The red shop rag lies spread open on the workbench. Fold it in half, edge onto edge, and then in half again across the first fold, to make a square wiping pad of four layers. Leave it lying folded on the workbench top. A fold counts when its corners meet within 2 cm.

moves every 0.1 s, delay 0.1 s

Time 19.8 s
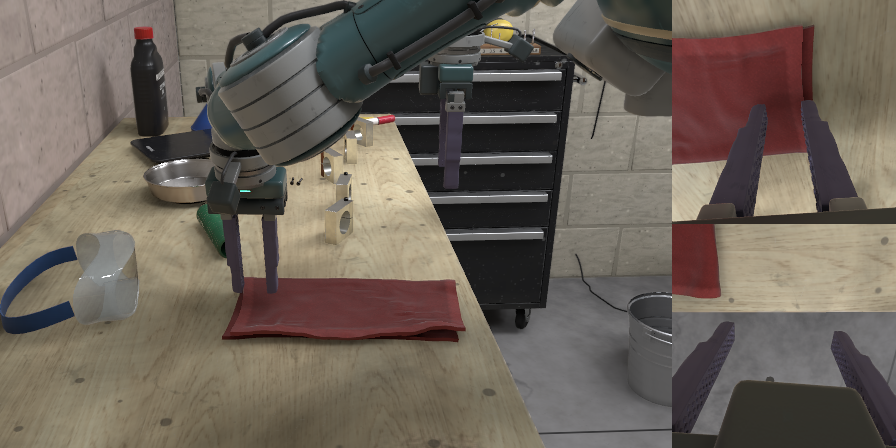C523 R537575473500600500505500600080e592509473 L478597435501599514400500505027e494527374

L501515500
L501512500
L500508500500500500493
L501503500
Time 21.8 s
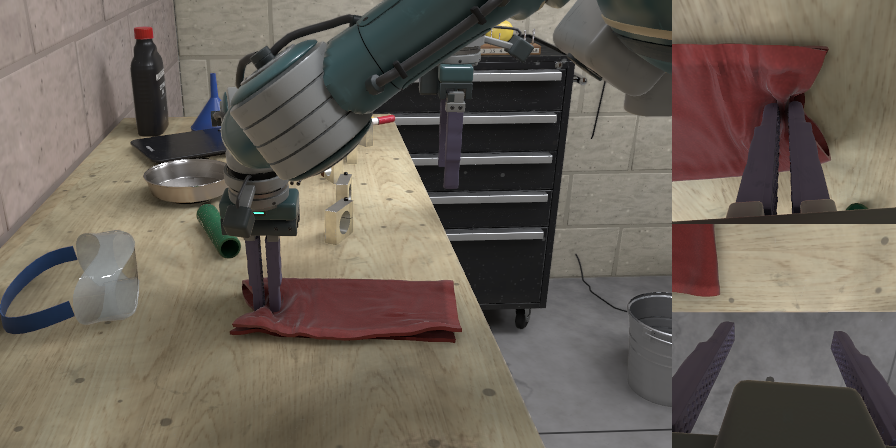C523 R537575473500600500505500600080e592509473 L481602435501599514400500505006e495530375

L514471499
L519465499
L522463498
L525464498
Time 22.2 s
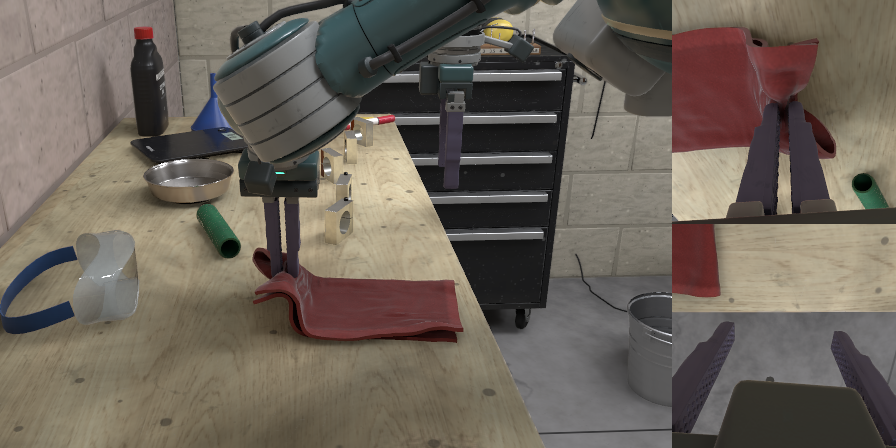C523 R537575473500600499505501600080e592509473 L488589434500599514400500505006e493525371

L524470498
L521477499
L515485499
L510491500
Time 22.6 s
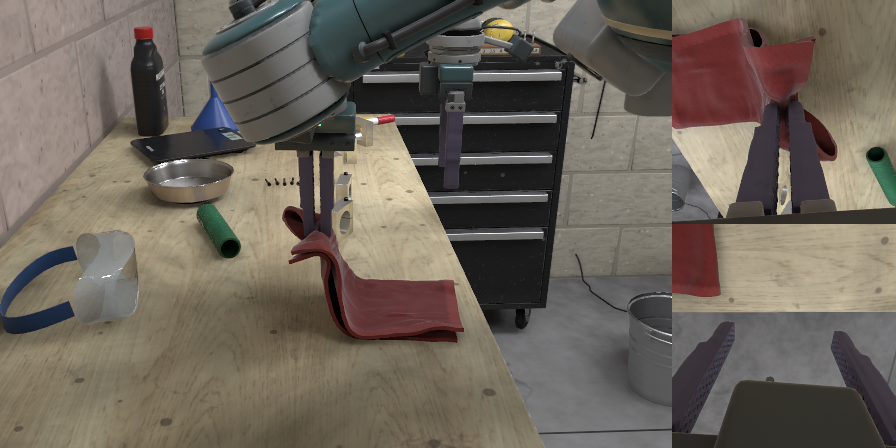C523 R537575473500600499505501600080e592509473 L497578434500599514400500505006e491522370

L505496500
hold
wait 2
L505501501
L511503501
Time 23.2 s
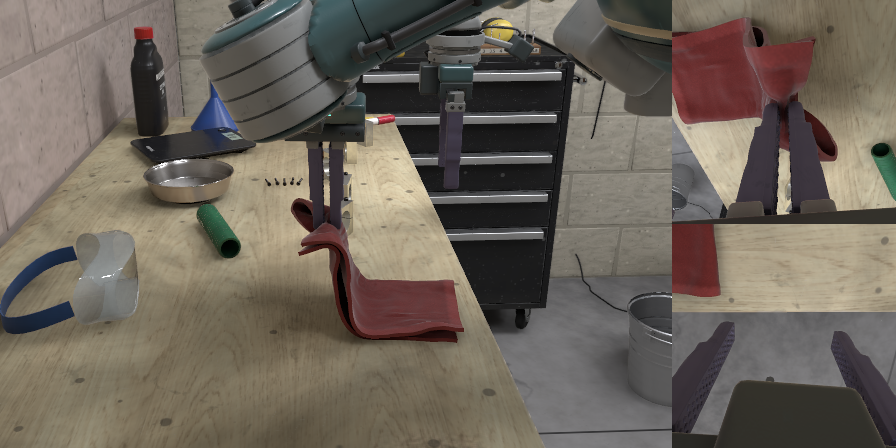C523 R537575473500600500505500600080e592509473 L499576434501599514400500505006e491522370

L519509501
L525516500
L530523499
L531527499
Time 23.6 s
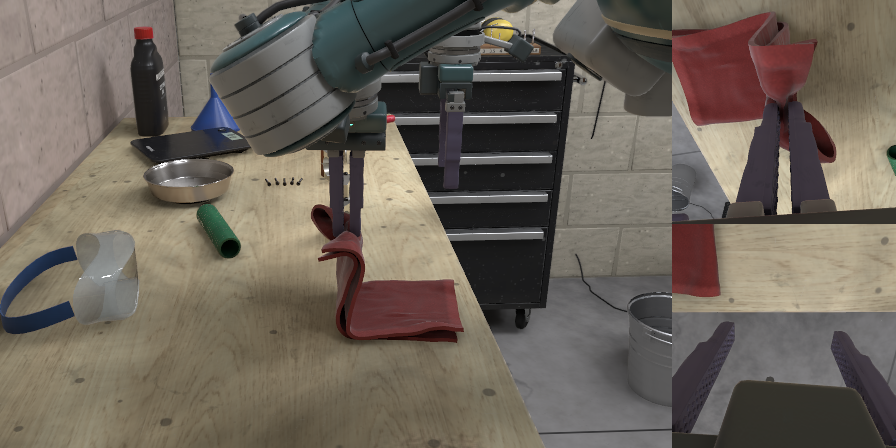C523 R537575473500600500505500600080e592509473 L505580434501599514400500505006e493525372

L529529499
L525528499
L520525499
L516521499
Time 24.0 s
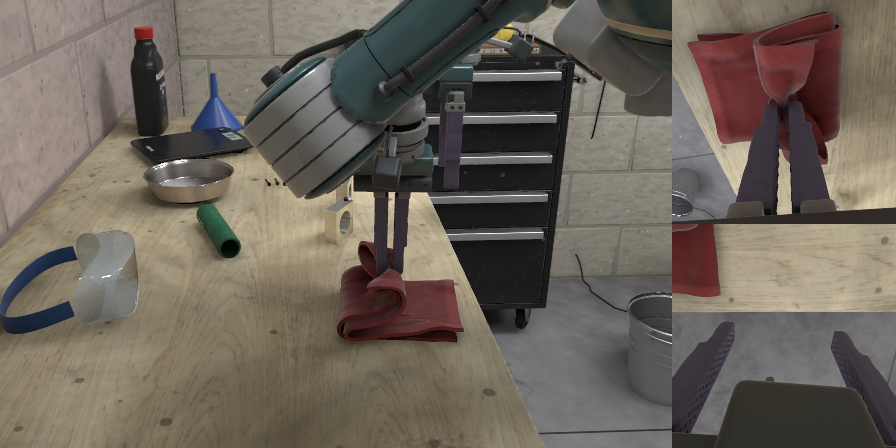C523 R537575473500600500505500600080e592509473 L517591434501599514400500505006e498533373

L510514499
L506509499
hold
hold
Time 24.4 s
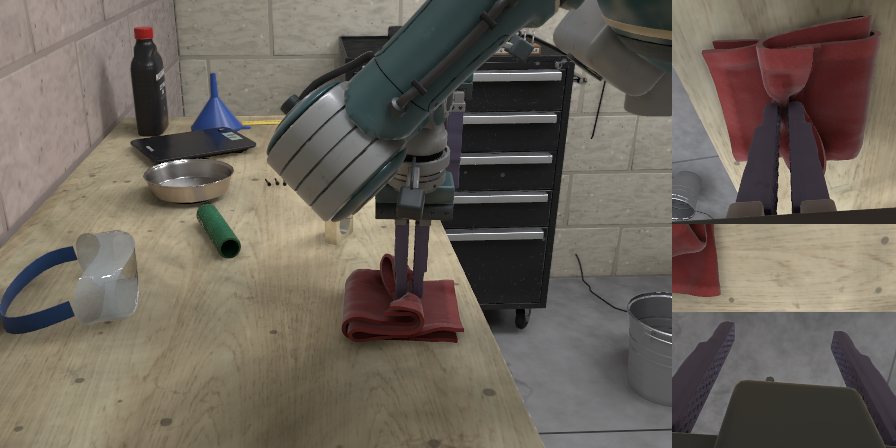C523 R537575473500600500505500600080e592509473 L522598433501599514400500505006e502537373

L500500500
hold
hold
L500500500500500500513
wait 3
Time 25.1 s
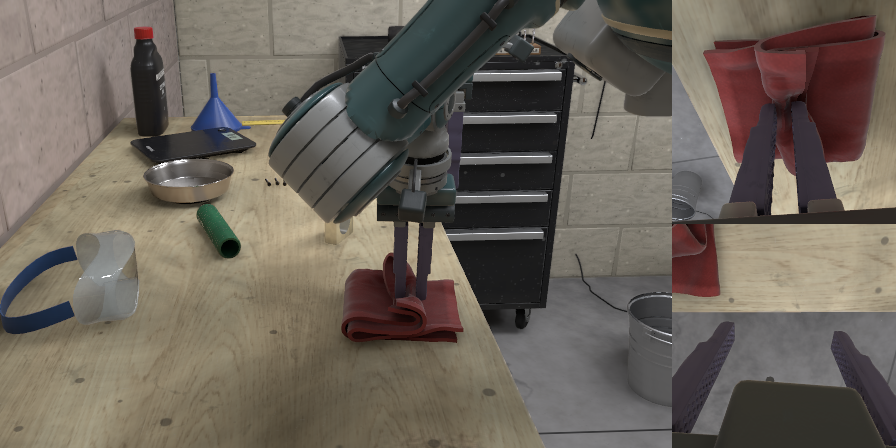C523 R537575473500600500505500600080e592509473 L522598433501599514400500505016e502537373

L500500500500500500520
L500499500
L500498500500500500528
L500497500
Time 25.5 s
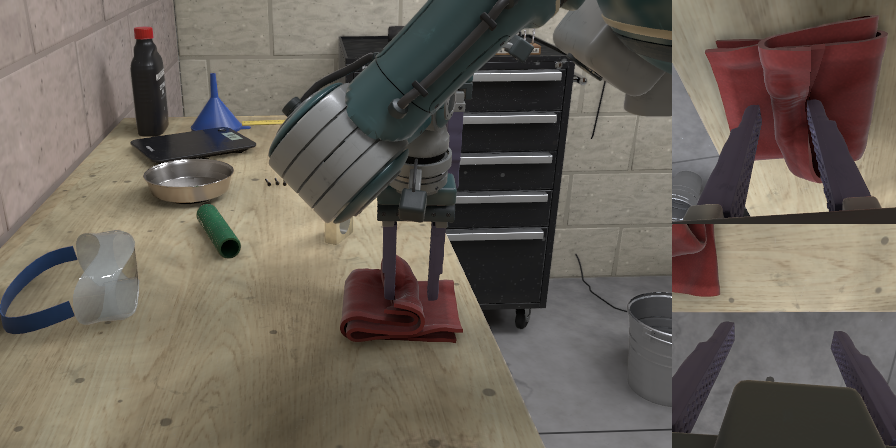C523 R537575473500600500505500600080e592509473 L522598433501599514400500505041e502537373

L500497500
hold
hold
L502500500
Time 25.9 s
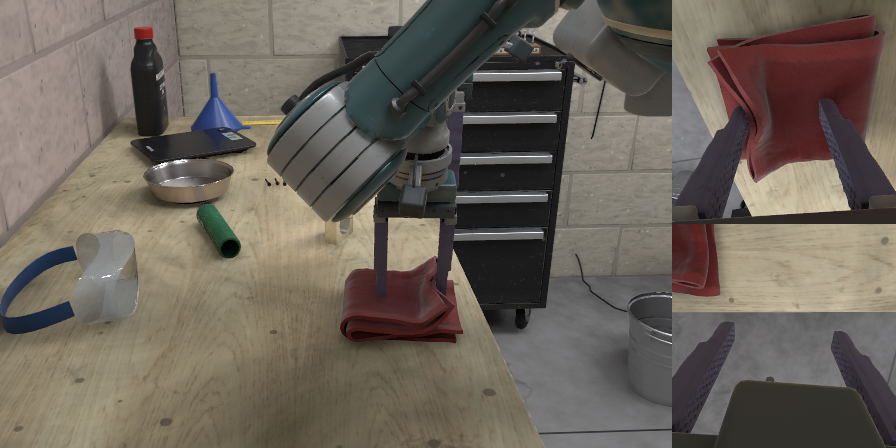C523 R537575473500600500505500600080e592509473 L522597433501599514400500505056e501537373

L505500500499500500500
L511500499498500500500
L516499499497500500500
L521495497497500500500
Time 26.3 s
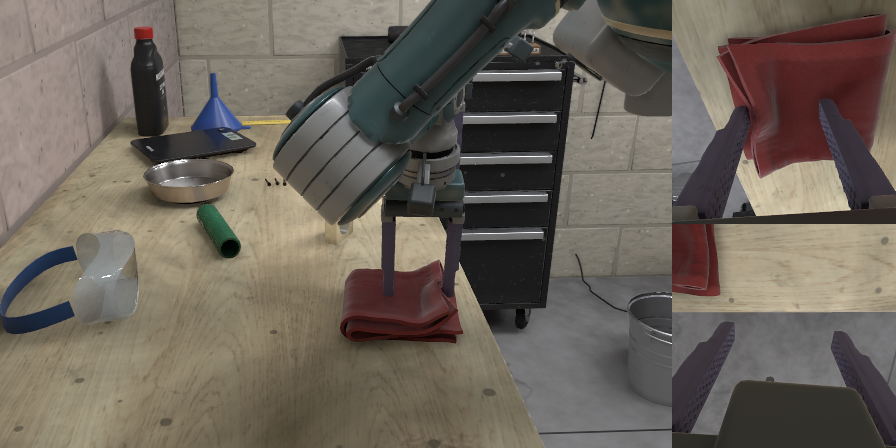C523 R537575473500600500505500600080e592509473 L525597433501599512400500505056e502538374

L524489495496500499524
L520480492495500499500
L513473490495500499500e497499514
L505471489495500500500e490492514
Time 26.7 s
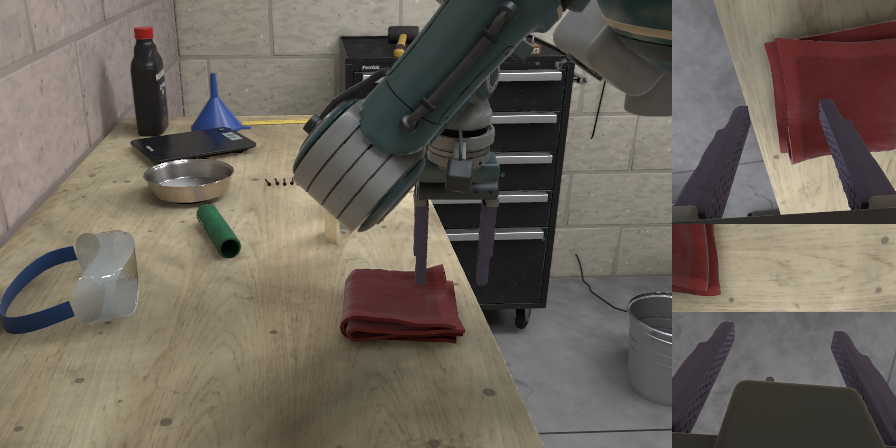C523 R537575473500600500505500600080e592509473 L534591431502600507400501505056e505541379

R500500500 L501472489495500500500e487488513
L500478492496500499500e489489510
L499486495e492491506
L500493497e496495504
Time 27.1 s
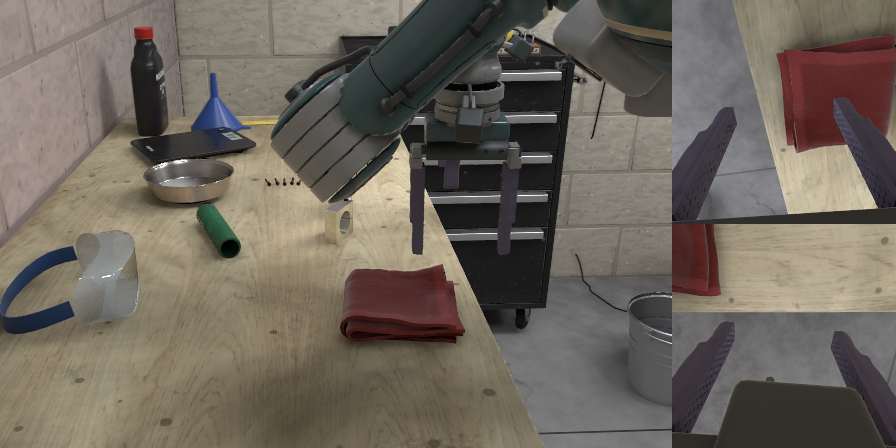C523 R537575473500600500505500600080e592510473 L535580427502600501400502505080e501537384

L500498499499500500500
hold
hold
hold
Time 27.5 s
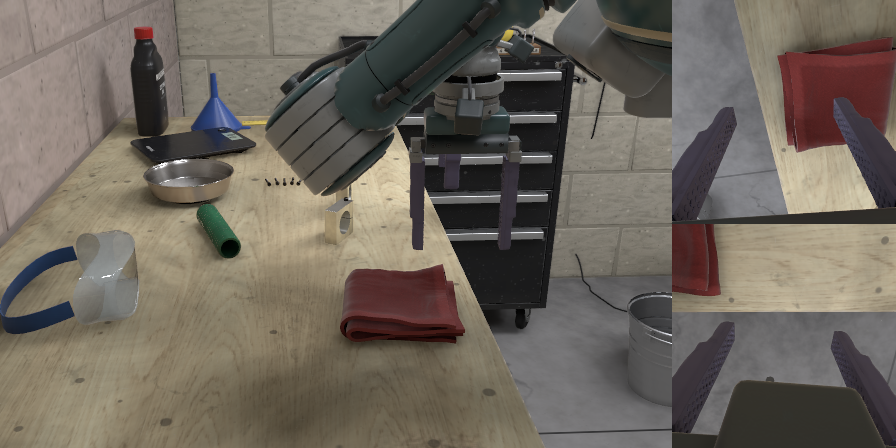C523 R537575473500600500505500600080e592510473 L534579427502600500400502505080e500536385

hold
hold
hold
hold
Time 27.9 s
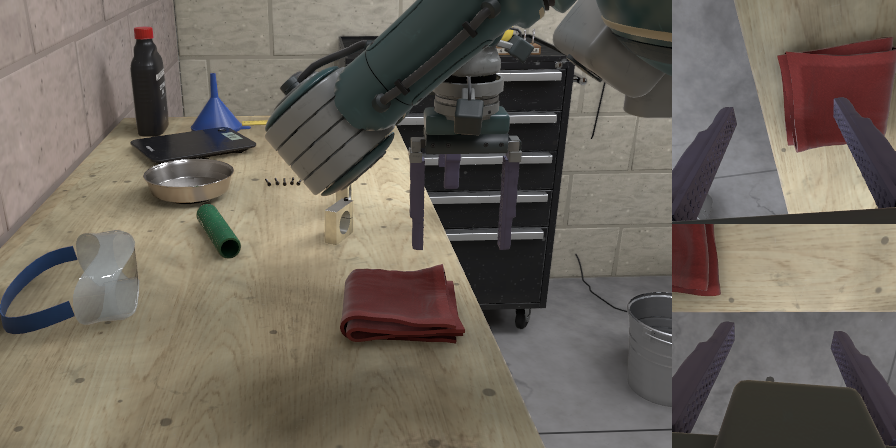C523 R537575473500600500505500600080e592510473 L534579427502600500400502505080e500536385

hold
hold
hold
hold
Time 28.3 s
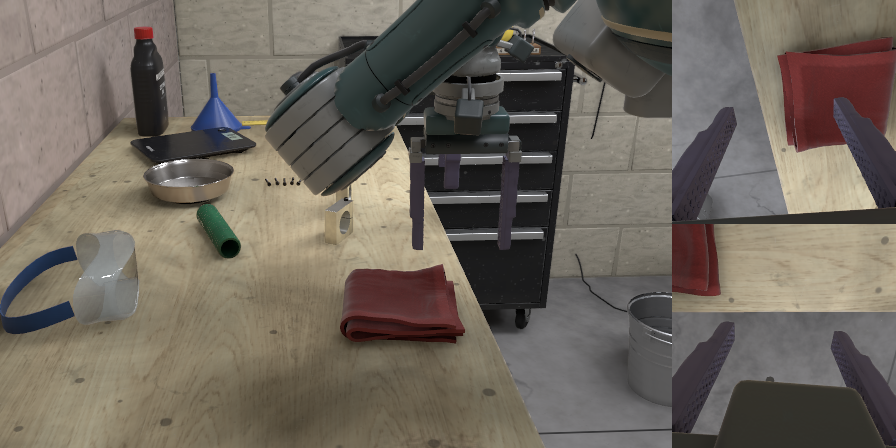C523 R537575473500600500505500600080e592510473 L534579427502600500400502505080e500536385

done
